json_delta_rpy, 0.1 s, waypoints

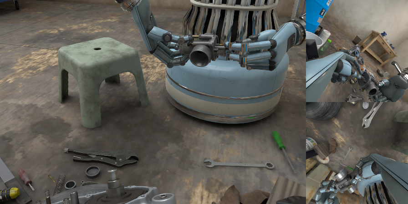R 405 -85 360, -12 99 2, -17 0 -98, 27, tips 17 71 127, 25 115 126, 7 114 127, -11 107 122, -28 110 106. L 418 25 369, -9 -98 -16, -99 7 14, 0, tips 16 -83 125, 26 -95 127, 7 -95 127, -9 -63 65, -20 -61 57. Camera 1048 30 581, -82 -26 -52, -30 95 0

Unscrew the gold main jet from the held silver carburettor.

{"right": {"position": {"x": 0.0, "y": 0.0, "z": 1.0}, "rotation": {"roll": 0.0, "pitch": 0.1, "yaw": 0.1}, "grip": 0.11, "thumb": {"thumb_x": 0.7, "thumb_y": 13.2, "thumb_z": -3.1}, "index": {"index_x": -2.4, "index_y": -18.2, "index_z": -3.9}, "middle": {"middle_x": 0.2, "middle_y": -10.9, "middle_z": -3.3}, "ring": {"ring_x": 0.0, "ring_y": 0.6, "ring_z": -0.1}, "little": {"little_x": 0.1, "little_y": -0.2, "little_z": 0.0}}, "left": {"position": {"x": 0.7, "y": -0.1, "z": 0.6}, "rotation": {"roll": 4.0, "pitch": 25.9, "yaw": 5.0}, "thumb": {"thumb_x": 0.0, "thumb_y": -6.5, "thumb_z": -1.8}, "index": {"index_x": -1.1, "index_y": 5.8, "index_z": -1.1}, "middle": {"middle_x": 0.0, "middle_y": 5.5, "middle_z": -0.9}, "ring": {"ring_x": -1.1, "ring_y": 0.0, "ring_z": -3.9}, "little": {"little_x": 0.0, "little_y": 0.0, "little_z": -2.9}}}
